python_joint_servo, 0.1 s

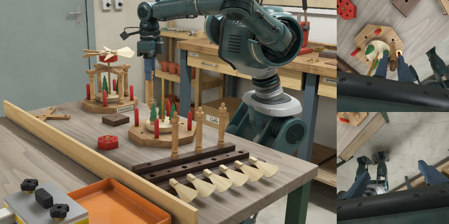R joints 160 66 -119 110 -52 115 -134, 304 -326 360, 0 0 -100, 0 -100 0, 110. L joints 122 32 -117 95 -64 81 19, 475 151 187, 0 0 -100, -57 -82 0, 21. Torso joints 364. Base. Camera 787 1428 500, -27 -91 -32, -96 28 1
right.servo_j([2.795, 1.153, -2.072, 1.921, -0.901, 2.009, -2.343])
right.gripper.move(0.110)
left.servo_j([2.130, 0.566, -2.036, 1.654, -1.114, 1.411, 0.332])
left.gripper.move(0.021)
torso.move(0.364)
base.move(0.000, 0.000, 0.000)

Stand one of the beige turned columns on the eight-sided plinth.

left.servo_j([2.088, 0.571, -2.052, 1.679, -1.155, 1.359, 0.350])
left.gripper.move(0.000)
